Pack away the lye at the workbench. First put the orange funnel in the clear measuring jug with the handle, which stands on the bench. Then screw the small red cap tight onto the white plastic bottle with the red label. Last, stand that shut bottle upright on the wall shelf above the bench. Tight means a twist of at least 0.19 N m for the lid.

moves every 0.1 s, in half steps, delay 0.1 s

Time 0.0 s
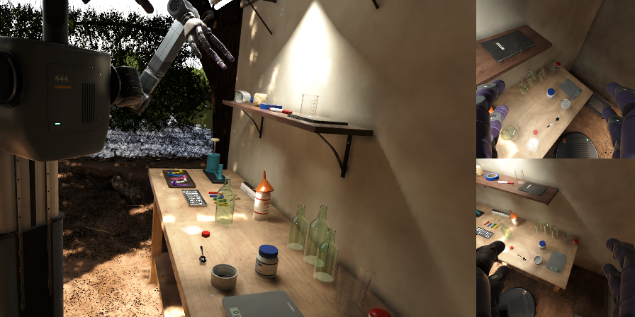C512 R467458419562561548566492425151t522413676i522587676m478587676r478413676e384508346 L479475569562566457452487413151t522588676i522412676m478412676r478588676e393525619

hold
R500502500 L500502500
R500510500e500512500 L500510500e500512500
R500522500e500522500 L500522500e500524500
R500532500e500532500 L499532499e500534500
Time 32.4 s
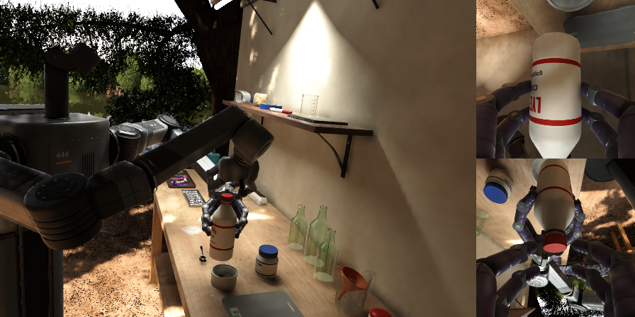C512 R502578493478577560406499467052t522464676i522535676m478535676r478465676e434555390 L503609490501540408600500501066t522542676i522457676m478459676r478541675e425556620

R492500512458472481500e520436561
R491502510458472478500
R490504508462474477500
R490504505466476478500
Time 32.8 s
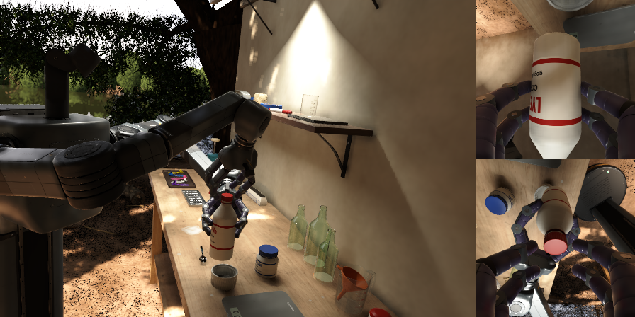C512 R500579494481594529415498448052t522464676i522535676m478535676r478465676e438543402 L503609490501540408600500501066t522542676i522457676m478459676r478541675e425556620

R492504503471478479500
R490504505473480479500
R492504503478482480500
R493504502481484483500e496474510
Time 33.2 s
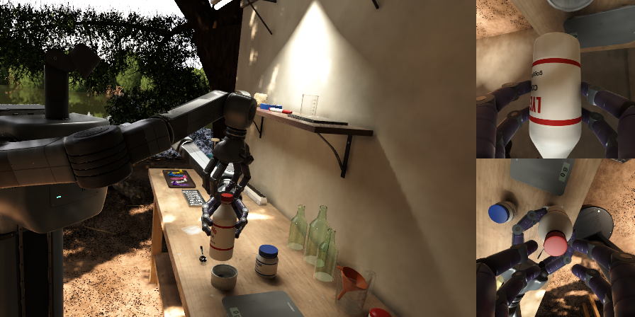C512 R499580494493600506424499435052t522464676i522535676m478535676r478465676e438538407 L503609490501540408600500501066t522542676i522457676m478459676r478541675e425556620

R494502500488490489500
hold
hold
hold
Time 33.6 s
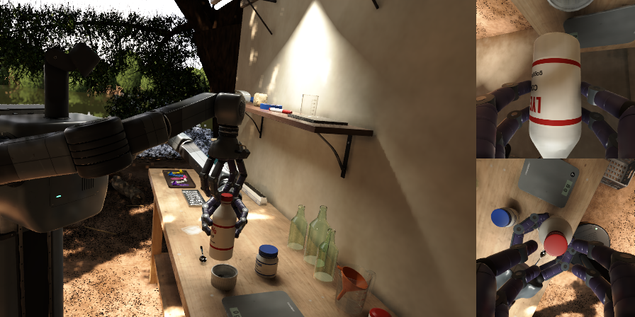C512 R499581494500600498428499431052t522464676i522535676m478535676r478465676e438535408 L503609490501540408600500501066t522542676i522457676m478459676r478541675e425556620

Rt500504500i500495500m500495500r500505500
hold
Rt500504500i500495500m500495500
Rt500504500i500495500m500495500r500504500
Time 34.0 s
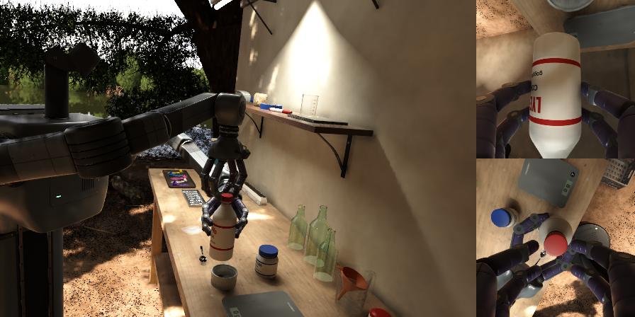C512 R499581494500600498428499431044t522468676i522531676m478532676r478469676e438535408 L503609490501540408600500501066t522542676i522457676m478459676r478541675e425556620

Rt500504500i500495500m500495500r500504500
Rt500504500i500495500m500495500r500504500
Rt500504500i500495500m500495500r500504500
Rt500504500i500499500m500495500r500504500
